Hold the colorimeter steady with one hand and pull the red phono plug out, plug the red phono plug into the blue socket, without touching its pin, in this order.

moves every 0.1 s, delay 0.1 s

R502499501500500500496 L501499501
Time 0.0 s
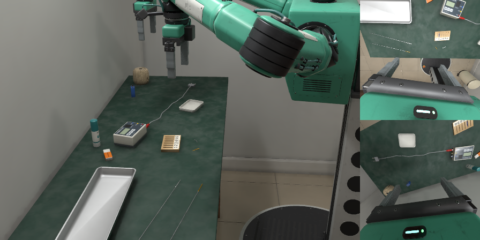C525 R466595646501600500472500404110e542551700 L496591528500600500529500596110e542554450

R502503498499503500500 L498502503500497500500
R503508494497507499494 L494506507501493499500e490501506
R504514491495510498500 L488510512503489497500e486501508
R505519488494513497494 L483514515504486497500
R506521486493515496500 L481515517504484497500
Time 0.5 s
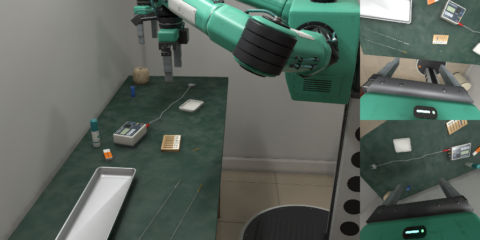C525 R467600643503600495460496408095e541553700 L492594532503600503517496598110e539554452

R506520486492516497494 L481515517504484497500
R505520486492516497500 L482516517504484497500
R505521486493516497494 L482516517504484497500
R504520485493516497500 L482516517504484497500e483504512
R504520485492516497494 L482516517504484497500e482509512
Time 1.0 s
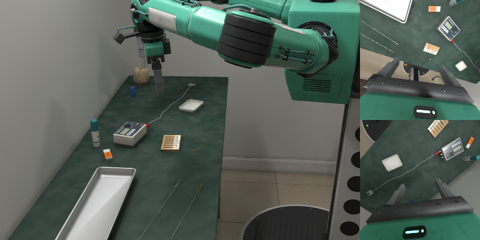C525 R469612635505598480434489426083e540561703 L480604541508599512486489598110e531551458

R504520485492515497500 L482517517504484497500e483507512
R503520486493515497495 L483517517504484497500
R503520485493516497500 L483517517504484497500
R503520485493516497494 L483517517504483497500
R502520486492516497500 L483518518504483497500
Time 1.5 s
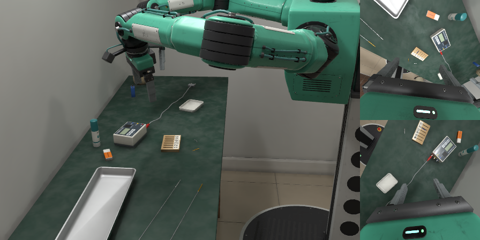C525 R470623626504594466414485451066e540570705 L470614550510597522455485588110e522554464

R501520486492516497494 L483518518504484498500
R501520485493515497500 L484518517504484498500e487502514
R501519484493515497494 L484518517504484497500e487502515
R501519485492516497500e500513500 L485519517504484497500e486505515
R500519485492516497494 L486520517504484497500e487506514
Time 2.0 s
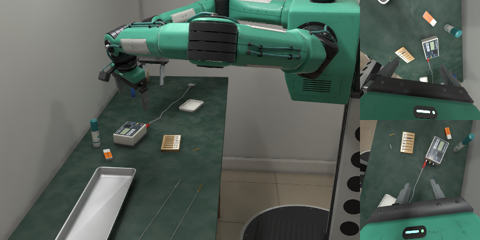C525 R470635617497588453403487481054e540578707 L459624559507595531429483568110e515556471

R499519485493516497500 L487521517504484497500
R498519485493516497494 L487521517504484497500
R497518485493515497500 L488522516504484497500
R497519485493515497496 L491523516504484498500
R497518486493515498500 L493522515503488499500
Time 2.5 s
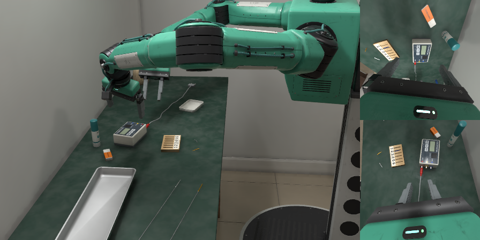C525 R469646608488582444401493512038e540585707 L452637568503592540411484542110e509560477

R497516487493514498497 L496521513
R497512490495511498500 L498518511
R498509492496509498500 L500514508500500500500
R499505495497506499500 L500508505
L501502502
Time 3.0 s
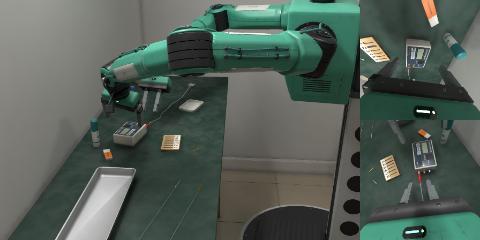C525 R467654602478577440406500534035e539590704 L449648574501591542407485535110e504564483

R501499500
hold
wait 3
R502498501 L502498501
hold
L502498501
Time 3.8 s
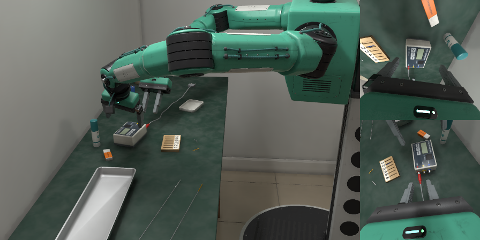C525 R467654602478577440406500535035e539590704 L449648574500591542407484535110e504565483

hold
hold
R501502499 L503508502
R501504496500500501497 L504518503
R500507494 L504527504
R499509493 L504531505500501500491
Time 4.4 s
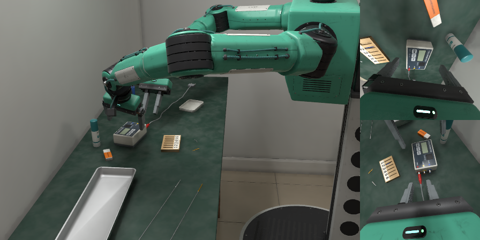C525 R467655601477576440406500535032e538591704 L450652575500591542407485535110e503567484

R499510493 L504527504
R499511494 L502518503500500501460
R500511494 L501508502500500501460e496503507
R500510495500500500497 L502502501500500500480
R499508497 L502504500
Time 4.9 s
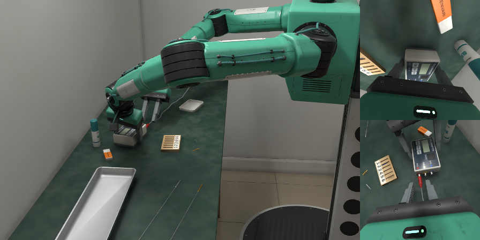C525 R466661597477576440406500535032e537595700 L451663577500591542408484535079e501572487

R499506498 L502507500
L502510500
L502514500
L502515500
hold
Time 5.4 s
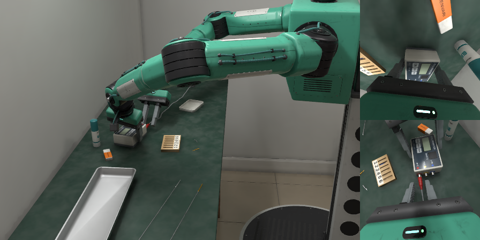C525 R466664596477576440406500535029e536597698 L451663577500591542408484535079e500572487

hold
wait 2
R499500500
R498500500
hold
hold
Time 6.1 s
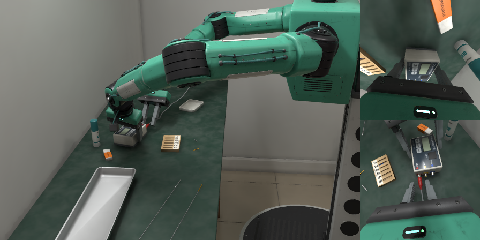C525 R465664596477576440406500535029e536597697 L451663577501591542408484535079e500573487

hold
R498503498500500500496
R497506496500499500491
R497506496
R498503497
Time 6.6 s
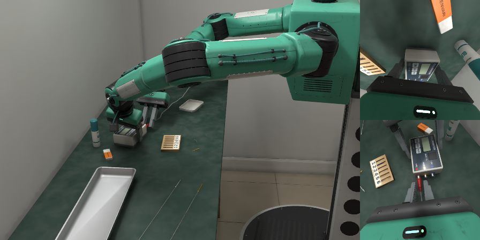C525 R464666595478576440406500534020e535598696 L451663577501591542408484535079e500573487

hold
R500500500
hold
R500500500500500500480
hold
hold
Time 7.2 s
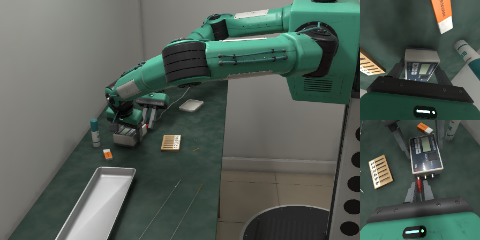C525 R464666594478577440406500534011e535599695 L451663577501591542408484535079e500573487

hold
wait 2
R500500503 L501515499
R501500506 L501515497
R503500510 L500515495
R504500514 L500515494
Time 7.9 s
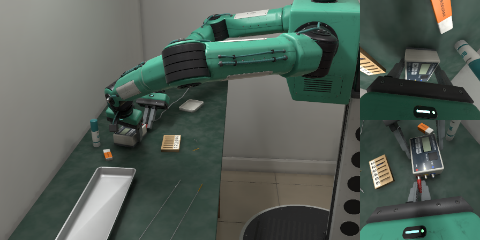C525 R464666594478576439406500534009e535599695 L451663577501590543408484536079e500573487

R505500517
R505500517 L499515494
R504500509
R501501506 L500515496
R495501506 L501515497
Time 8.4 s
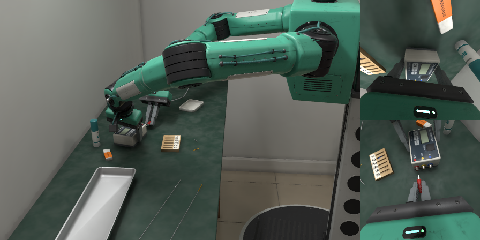C525 R466666601478576439406500534009e538599701 L451663577502590543408485536079e501573487

R489500506 L501515499
R484500505 L502515500
R483500504 L502515500
R485500502
R489500500
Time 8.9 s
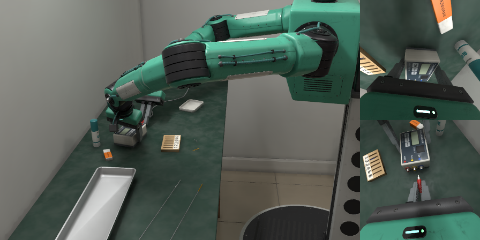C525 R460666603478576439406500534009e537601699 L451663577501591542408485535079e500573487

R494500498
R497500498
R499500499
hold
hold
R499500498
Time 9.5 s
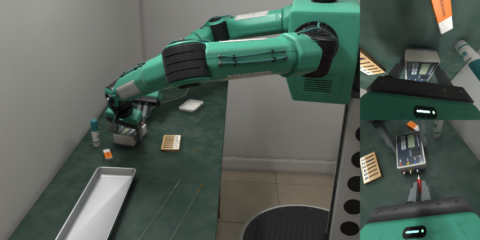C525 R457666602478577440406500534009e536602696 L451663577501591542408485535078e500573487

R498500495e496496494
R498500495e496496494
R499500496e497499495
R499500496e499502496
R498500497e499502496
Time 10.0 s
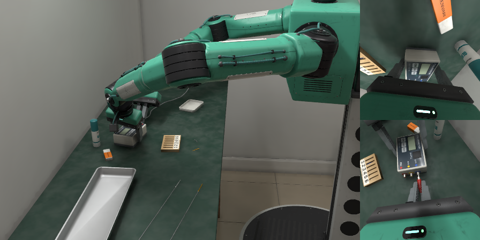C525 R456666600478577440406500534009e535600695 L451663577501591542408485535078e500573487

Re499502497
hold
hold
R498500497 L502515501
R497500495
R497500493 L503515502
